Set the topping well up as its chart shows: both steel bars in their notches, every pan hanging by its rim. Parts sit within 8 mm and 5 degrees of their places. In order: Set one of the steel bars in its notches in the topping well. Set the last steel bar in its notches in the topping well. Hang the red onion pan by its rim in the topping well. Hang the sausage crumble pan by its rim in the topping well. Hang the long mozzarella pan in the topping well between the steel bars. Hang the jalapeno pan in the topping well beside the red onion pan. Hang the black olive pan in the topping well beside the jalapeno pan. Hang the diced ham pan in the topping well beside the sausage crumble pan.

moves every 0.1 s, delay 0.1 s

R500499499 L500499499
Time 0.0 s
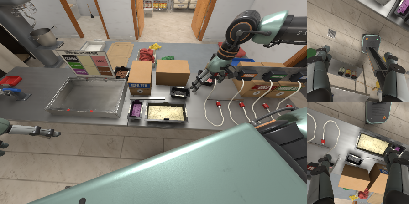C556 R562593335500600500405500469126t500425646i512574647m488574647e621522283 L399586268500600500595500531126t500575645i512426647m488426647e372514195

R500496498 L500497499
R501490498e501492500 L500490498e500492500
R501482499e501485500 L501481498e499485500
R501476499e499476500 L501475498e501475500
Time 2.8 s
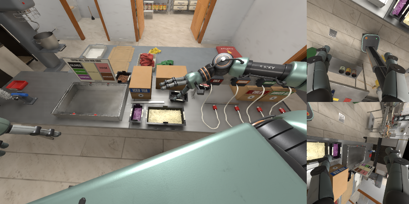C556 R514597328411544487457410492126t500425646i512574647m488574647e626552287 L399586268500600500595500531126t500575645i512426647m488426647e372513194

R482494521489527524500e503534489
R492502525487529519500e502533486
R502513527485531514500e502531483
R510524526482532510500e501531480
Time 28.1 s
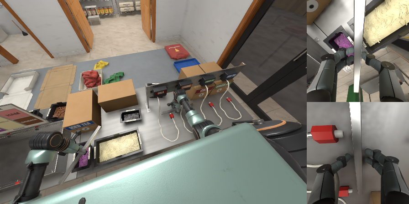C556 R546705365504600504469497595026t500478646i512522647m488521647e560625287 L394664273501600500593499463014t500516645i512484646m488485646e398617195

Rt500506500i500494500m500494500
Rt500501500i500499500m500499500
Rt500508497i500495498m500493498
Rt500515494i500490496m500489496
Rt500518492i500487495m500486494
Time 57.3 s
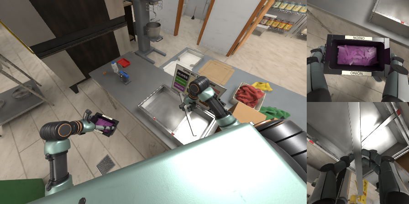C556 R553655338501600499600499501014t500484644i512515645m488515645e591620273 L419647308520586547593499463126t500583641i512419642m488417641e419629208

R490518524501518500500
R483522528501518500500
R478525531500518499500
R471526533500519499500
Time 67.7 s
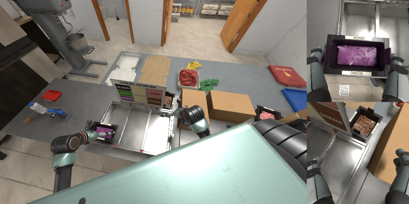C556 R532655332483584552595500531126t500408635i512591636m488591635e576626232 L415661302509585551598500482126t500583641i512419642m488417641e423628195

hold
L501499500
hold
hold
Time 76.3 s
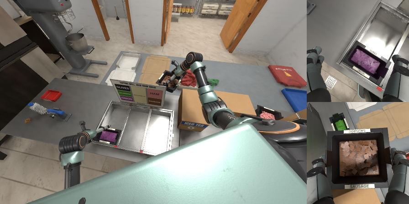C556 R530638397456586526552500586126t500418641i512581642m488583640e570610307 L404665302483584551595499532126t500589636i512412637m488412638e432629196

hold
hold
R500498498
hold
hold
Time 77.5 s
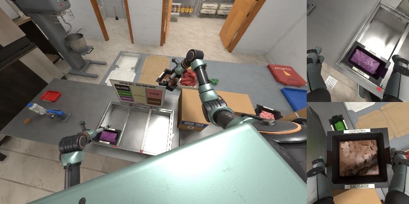C556 R530637397456586526552500585126t500418641i512581642m488583640e569610305 L403665302483584551595499532126t500589636i512412637m488412638e429629196

B502537455
B502545446
B502550439
R499498498 B503556432
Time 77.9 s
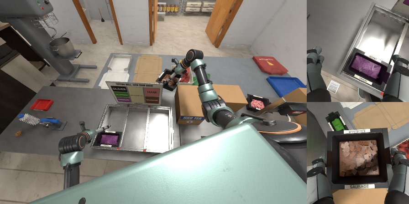C556 R529637398457586526552500585126t500418641i512581642m488583640e569610305 L403665302483584551595499532126t500589636i512412637m488412638e427629196

B505559426
Rt500522508i500481507m500479508 B505562422
B505562422
B505564421
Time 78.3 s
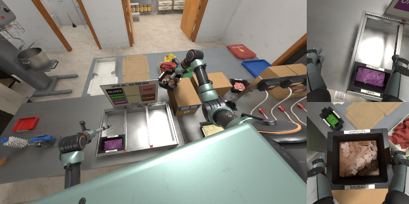C556 R530637398456586527552500585126t500418641i512581642m488583640e569610305 L404665303483584551595499532126t500589636i512412637m488412638e427630197

B505562423
B504560426
B503554434
B503549440
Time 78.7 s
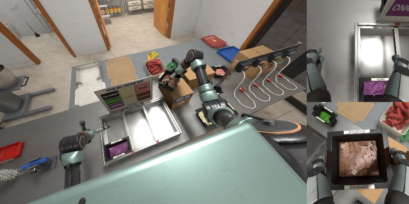C556 R530637398457586527552500585126t500417641i512580642m488582641e570610305 L404665303483584551595499532126t500589636i512412637m488412638e429630197

B502540449
B501533457
B501524469
B501516481
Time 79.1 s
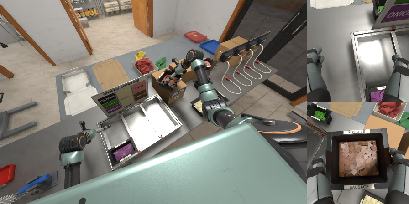C556 R530637398457586527552500585126t500417641i512580642m488582641e571610308 L404665303484584551595499532126t500589636i512412637m488412638e433629196

B500507492
hold
hold
hold
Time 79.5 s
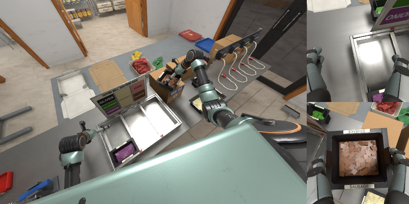C556 R530637398457586527552500585126t500417641i512580642m488582641e571610307 L404665302483584551595499532126t500589636i512412637m488412638e432629196

hold
Ri500483506m500481507
hold
hold
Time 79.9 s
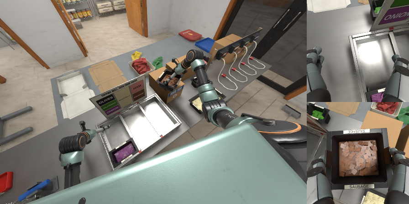C556 R530637398457586526552500585126t500417641i512580642m488582641e570610307 L404665302483584551595499532126t500589636i512412637m488412638e432629196

hold
hold
R499498488500502500500
R496498475500504500500
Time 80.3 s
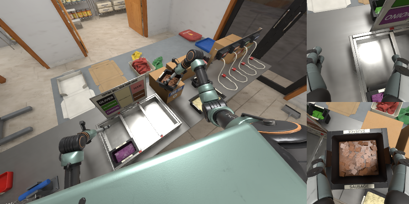C556 R530637397457586527552500585126t500417641i512580642m488582641e571611306 L404665302483584551595499532126t500589636i512412637m488412638e432629196

R493499460500507500500
R491499449500509501500
R491500444500509501500
R491501444500509501500
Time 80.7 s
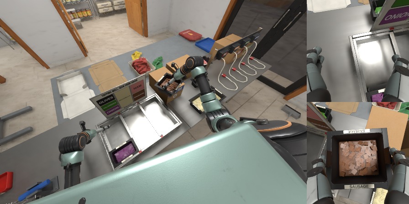C556 R527638380460586531562500579126t500417641i512580642m488582641e578619291 L404665302483584551595499532126t500589636i512412637m488412638e432629196

R490504445500509500500
R490506446500509500500
R489509445500509501500
R489511446500509501500
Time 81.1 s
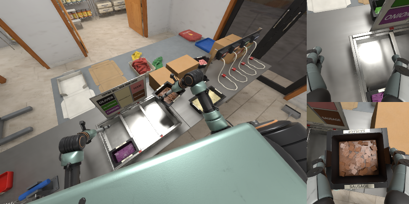C556 R523640357464586538572500569126t500417641i512580642m488582641e579626270 L404665303483584551595499532126t500589636i512412637m488412638e432629196

R490515448500508501500
R492521451500508501500
R493529458500507500500
R495532468499505500500
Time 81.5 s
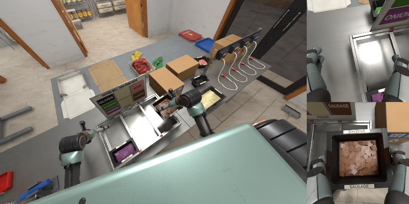C556 R520649337468585542580501560126t500417640i512580642m488582641e566630242 L404665303483584551595499532126t500589636i512412637m488412638e432630197

R497530480499503500500
R499523491500502500500
R500512497
hold
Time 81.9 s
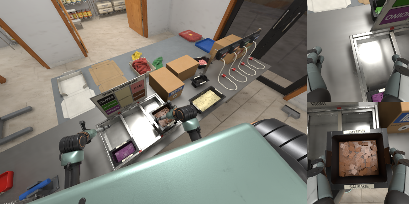C556 R518661330470585543583501556126t500417641i512580642m488582641e560629231 L404665303483584551595499532126t500589636i512412637m488412638e432630197

hold
hold
hold
hold
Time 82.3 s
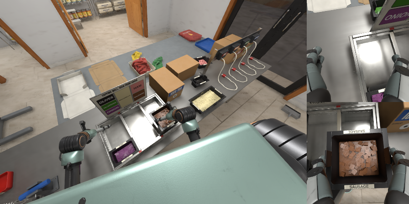C556 R518661329470585543583501556126t500417641i512580642m488582641e560629230 L404665303483584551595499532126t500589636i512412637m488412638e432630197

R501498500
hold
hold
hold
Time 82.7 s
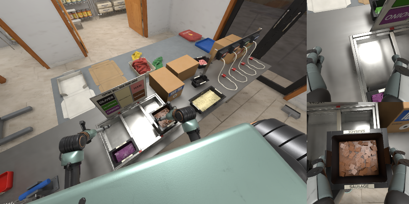C556 R518661330470585543583501556126t500417641i512580642m488582641e560629231 L404665303483584551595499532126t500589636i512412637m488412638e432630197

R501510499
R502522499501500500500
R503532499
R502534499
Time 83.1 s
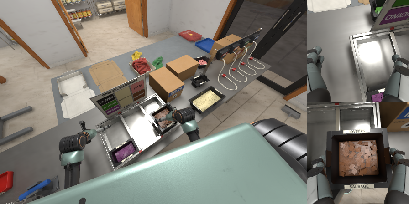C556 R519668330470585544583500556126t500417641i512580642m488582641e562628230 L404665303483584551595499532126t500589636i512412637m488412638e432630197

R501532498
R500525498
R500518498
R500510499
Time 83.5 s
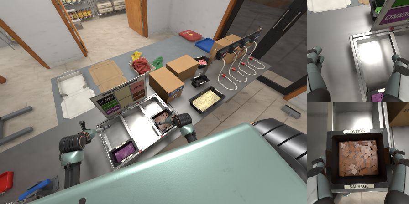C556 R519681330470585544583500556126t500417641i512580642m488582641e561628229 L404665303483584551595499532126t500589636i512412637m488412638e432630197

R501503499
hold
hold
R501501499t500518507i500488505m500486506
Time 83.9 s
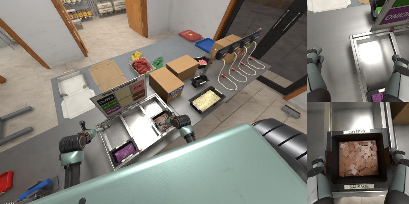C556 R519683330471585544583499556126t500417641i512580642m488582641e561628229 L404665303483584551595499532126t500589636i512412637m488412638e432630197

Rt500506503i500496502m500496502
Rt500499500i500501500m500501500
Rt500498499i500502499m500502499
Rt500497498i500503498m500503498
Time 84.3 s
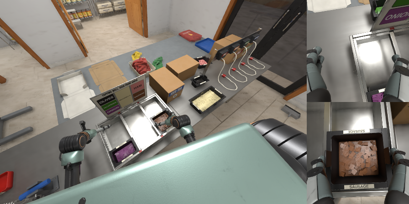C556 R519683330471585544583499556126t500414639i512582642m488584640e561628229 L404665303483584551595499532126t500589636i512412637m488412638e432630197

Rt500498498i500503497m500503498
Rt500498498m500502498
Rm500502498
hold
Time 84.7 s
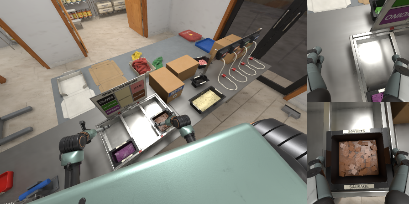C556 R519683330470585544583500556126t500412637i512585639m488587637e562628229 L404665303483584551595499532126t500589636i512412637m488412638e432630197

Rm500501499
R500497499t500498499i500501500m500500501
R500489499i500502499
R501481500500501500500i500503499m500500501
R506479503500503500500
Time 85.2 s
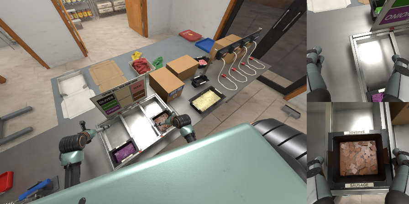C556 R519679330471585544583500555126t500411636i512586638m488588638e562628229 L404665303483584551595499532126t500589636i512412637m488412638e432630197

R513482507500506500500i500502499
R524486512500510500500
R533489517500514500500
R539491521500517500500
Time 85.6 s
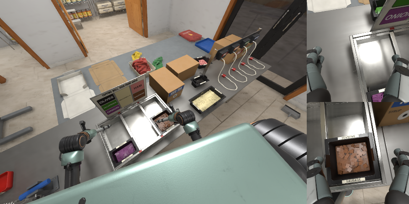C556 R528673335477585547590500543126t500410636i512588638m488588638e572627234 L404665303483584551595499532126t500589636i512412637m488412638e432630197

R542493522500518500500m500501499
R541495521500518500500
R540496521500518500500
R540497521500518500500
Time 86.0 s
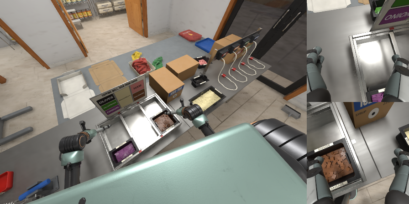C556 R546671345490585551598501518126t500410636i512588637m488589637e590623245 L404665303483584551595499532126t500589636i512412637m488412638e431630197

R541497522500518500500
R541497522500519499500
R540498521500519499500
R541498522500518500500
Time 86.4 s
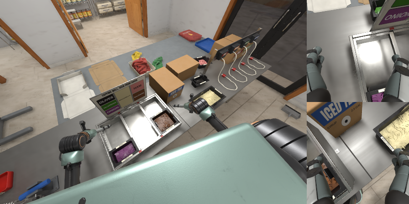C556 R564670354505585552600500491126t500410636i512588637m488589637e601616255 L404665303483584551595499532126t500589636i512412637m488412638e431630197

R540498521500518500500
R540498521500518500500
R540498521500518500500
R541498522500518499500
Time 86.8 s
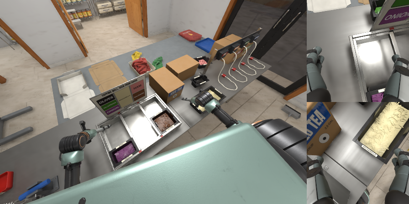C556 R582670364517586548594501465126t500410636i512588637m488589637e606611265 L404665303483584551595499532126t500589636i512412637m488412638e431630197

R540498522500518499500
R541499522500518500500
R540499521500518500500
R541498522500519500500
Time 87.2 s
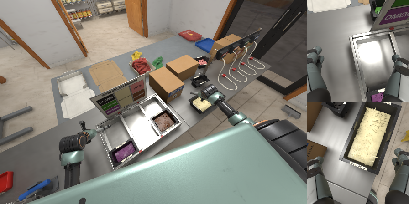C556 R600670374529586542581501441126t500410636i512588637m488589637e605609274 L404665303483584551595499532126t500589636i512412637m488412638e432630197

R540498522500518500500
R539499521500517499500
R538500520501517499500
R529499515501514500500
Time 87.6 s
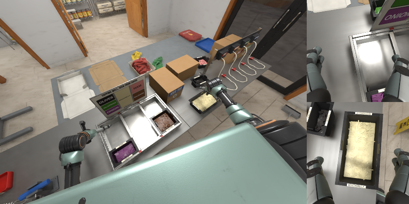C556 R619670384540586532561501421126t500410636i512588637m488589637e600609285 L404665303483584551595499532126t500589636i512412637m488412638e431630196

R519498510500509500500
R509498504500504499500
hold
hold
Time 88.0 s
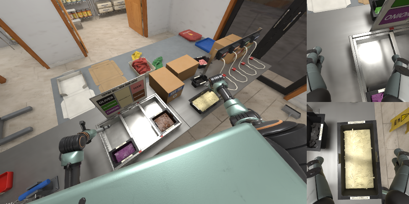C556 R622670386542586529556500417126t500410636i512588637m488589637e598608290 L404665303483584551595499532126t500589636i512412637m488412638e432629196

hold
hold
R500499499
R500504499t500498498i500503498m500502498
R499513500
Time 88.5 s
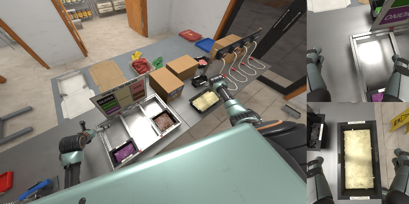C556 R622670386542586529556500417126t500410636i512588637m488589637e597608290 L404665303483584551595499532126t500589636i512412637m488412638e432629196

R498523500
R498529500i500501499
R498529500
R498524500
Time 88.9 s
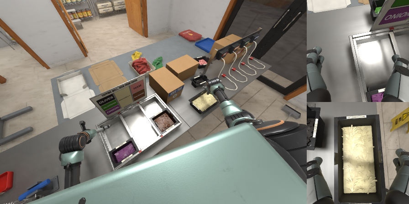C556 R622681386542586529556500417126t500408634i512591636m488591635e591611293 L404665303483584551595499532126t500589636i512412637m488412638e432629196

R499519499
R500512498
R499506498
hold
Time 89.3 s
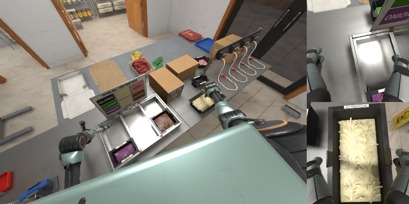C556 R622689386542586529556500417126t500408634i512591635m488591635e587612295 L404665303483584551595499532126t500589636i512412637m488412638e432629196

hold
hold
Rt500507506i500492506m500493506
Rt500510508i500488508m500489508
Rt500511508i500488508m500489508
